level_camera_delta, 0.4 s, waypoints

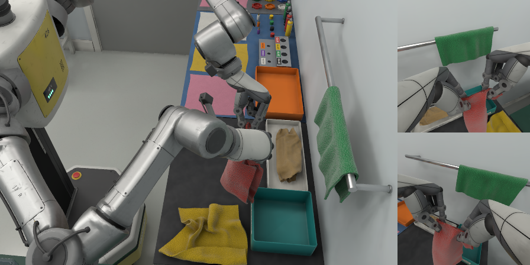R 119 700 533, 3 91 42, 100 -2 -2, 0, tips 17 40 136, 18 56 136, 7 49 68, -11 47 60. L 125 701 598, -6 90 -43, -99 0 13, 0, tips 16 -38 135, 18 -56 136, 7 -49 68, -11 -47 60. Base. Camera 1036, 0 77 64, 100 0 0

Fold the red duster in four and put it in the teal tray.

R500500498500508502500t503526490i504476490m500500501r500499500 L500498502502496500500t503479493i504520492m500501501r500500500 B500500500
